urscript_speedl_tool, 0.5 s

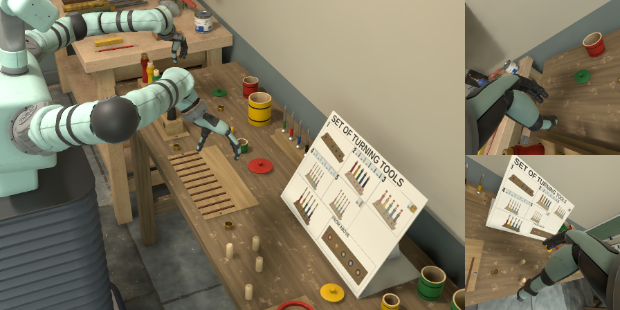R -37 880 1249, 0 100 0, 96 0 -27, 81, tips 13 -10 103, 18 89 104, 3 90 105. L -189 968 1941, -1 100 -2, -42 -2 -91, 35, tips 13 -16 104, 20 -63 105, 5 -63 105. Base. Camera 1146, 0 58 81, 100 0 0

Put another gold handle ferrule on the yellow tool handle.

speedl(in_tool([-0.001, 0.000, 0.000, 0.00, 0.00, 0.00]), a=5) # right
rq_move(0) # right
set_thumb([0.000, 0.000, 0.000]) # right
set_index([0.000, 0.000, 0.000]) # right
set_middle([0.000, 0.000, 0.000]) # right
speedl(in_tool([0.205, -0.006, 0.093, 0.00, 0.00, 0.00]), a=5) # left
rq_move(143) # left
set_thumb([0.000, 0.000, 0.000]) # left
set_index([0.000, 0.000, 0.000]) # left
set_middle([0.000, 0.000, 0.000]) # left
set_base([0.000, 0.000, 0.000])
